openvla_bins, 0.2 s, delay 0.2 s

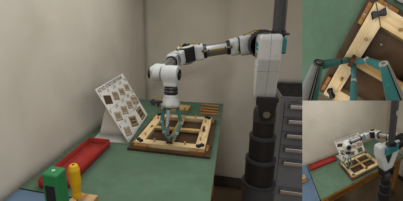R 83 172 1235, -2 98 18, 29 -16 94, 6, tips 0 -12 199, 6 6 198, -4 6 198. Base. Camera 556, -2 -96 -27

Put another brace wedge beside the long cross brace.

127 128 128 128 128 128 12 128 126 128 130 130 128 126 131 128 128 128 128
